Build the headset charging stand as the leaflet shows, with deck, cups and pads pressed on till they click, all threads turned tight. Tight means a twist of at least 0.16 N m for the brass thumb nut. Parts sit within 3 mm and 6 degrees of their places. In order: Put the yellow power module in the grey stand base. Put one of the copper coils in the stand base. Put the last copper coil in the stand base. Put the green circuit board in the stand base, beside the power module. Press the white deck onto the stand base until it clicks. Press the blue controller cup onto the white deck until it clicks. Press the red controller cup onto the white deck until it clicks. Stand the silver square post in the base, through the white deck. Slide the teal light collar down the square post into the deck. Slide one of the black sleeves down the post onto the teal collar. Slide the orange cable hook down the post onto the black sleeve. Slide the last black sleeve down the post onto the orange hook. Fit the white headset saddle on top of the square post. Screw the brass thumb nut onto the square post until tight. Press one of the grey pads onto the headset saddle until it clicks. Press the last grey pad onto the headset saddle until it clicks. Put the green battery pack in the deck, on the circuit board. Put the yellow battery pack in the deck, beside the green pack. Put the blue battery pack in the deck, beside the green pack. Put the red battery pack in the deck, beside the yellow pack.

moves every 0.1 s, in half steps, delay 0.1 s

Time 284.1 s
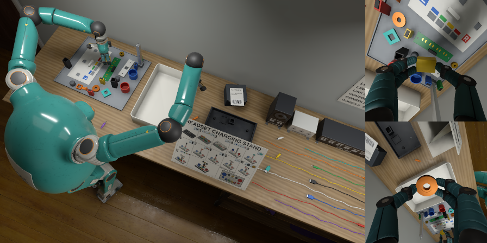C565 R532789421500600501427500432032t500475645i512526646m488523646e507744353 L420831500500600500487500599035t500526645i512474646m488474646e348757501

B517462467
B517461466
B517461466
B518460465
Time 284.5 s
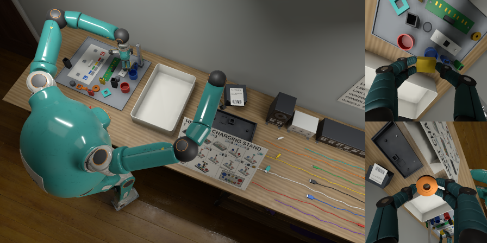C565 R554789400500600501420500440032t500475645i512526646m488523646e521744334 L450831489500600500497500600035t500526645i512474646m488474646e378757498

B518460465
B518459465
B518459465
B518459465
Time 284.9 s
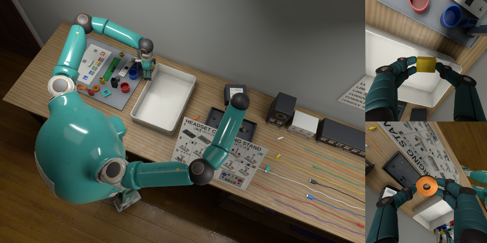C565 R574789375500600501414500448032t500475645i512526646m488523646e535744313 L480831474500600500507500600035t500526645i512474646m488474646e409757491

B518461465
B517462466
B517462467
B516463469
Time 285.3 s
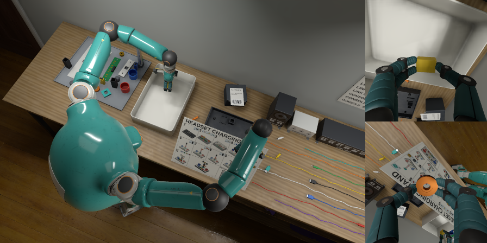C565 R590789349500600501409500458032t500475645i512526646m488523646e545744291 L507831458500600500517500598035t500526645i512474646m488474646e439757482

B516464469
B515466470
B515468472
B514470474
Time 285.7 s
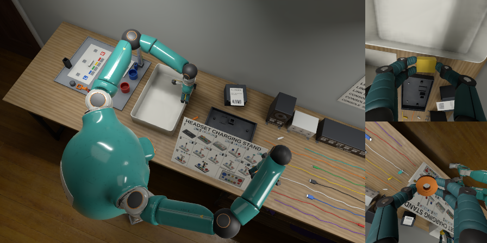C565 R603789324500600501406500466032t500475645i512526646m488523646e552744271 L529831440500600500526500596035t500526645i512474646m488474646e463757470

B513472475
B511475477
B510477480
B509479482
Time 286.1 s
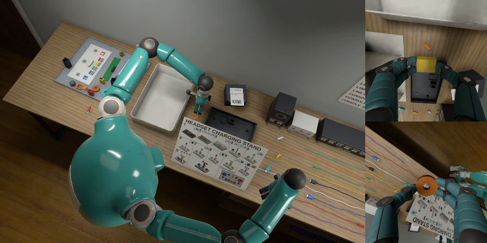C565 R610789305500600501404500473032t500475645i512526646m488523646e557744256 L545831426500600500533500594035t500526645i512474646m488474646e482757461

B509482484
B508485487
B506488490
B504490492
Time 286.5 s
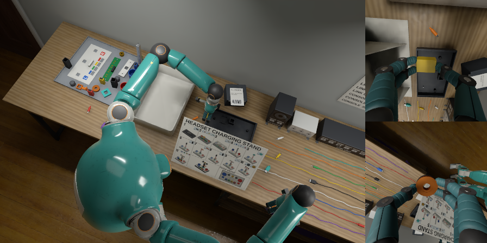C565 R615789294500600501403500476032t500475645i512526646m488523646e559744246 L555831417500600500537500593035t500526645i512474646m488474646e493757454

B503493494
B502496496
hold
hold
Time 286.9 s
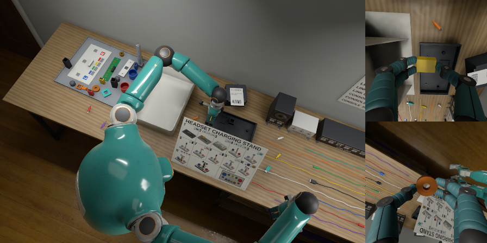C565 R616789290500600501403500478032t500475645i512526646m488523646e559744243 L557831414500600500538500593035t500526645i512474646m488474646e496757452

hold
hold
hold
hold
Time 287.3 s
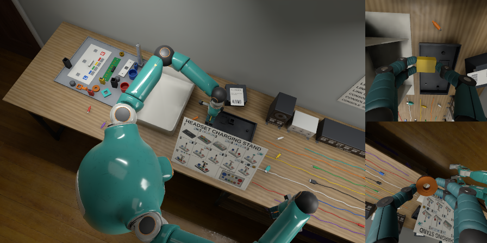C565 R616789290500600501403500478032t500475645i512526646m488523646e559744243 L557831414500600500538500593035t500526645i512474646m488474646e496757452

hold
hold
L517514512
L538530525
L560550536500498500500
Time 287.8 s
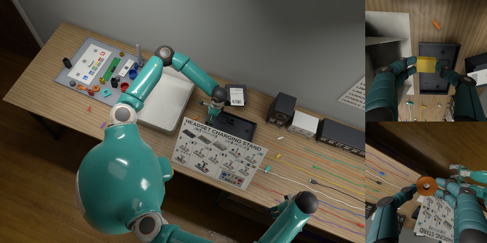C565 R615789290500600501403500478032t500475645i512526646m488523646e559744243 L560833416500600500538500593035t500526645i512474646m488474646e498759451

L574560545
L576568550499496497500
L573570547
L548566532
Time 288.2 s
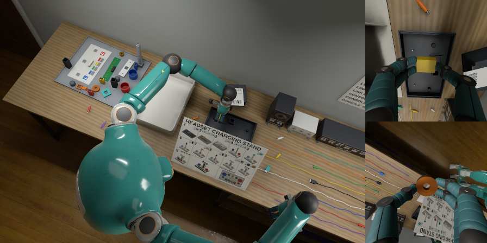C565 R616789290500600501403500478032t500475645i512526646m488523646e559744243 L575846425500600499536501593035t500526645i512474646m488474646e508770445

L525556514
L509534505
hold
hold
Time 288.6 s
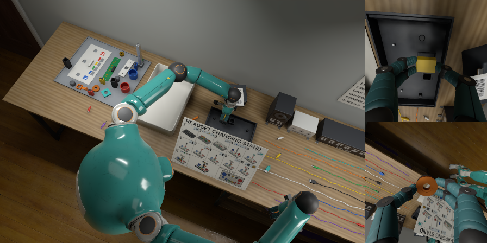C565 R616789290500600501403500478032t500475645i512526646m488523646e559744243 L581856429501600499536501593035t500526645i512474646m488474646e511775443

hold
L501512498
L503524499
L501526498
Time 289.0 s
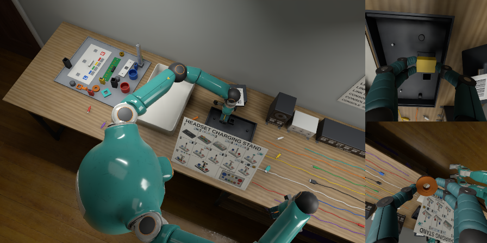C565 R616789290500600501403500478032t500475645i512526646m488523646e559744243 L581857428501600499536500593035t500526645i512474646m488474646e511777443

L502520501
L500512500
hold
hold
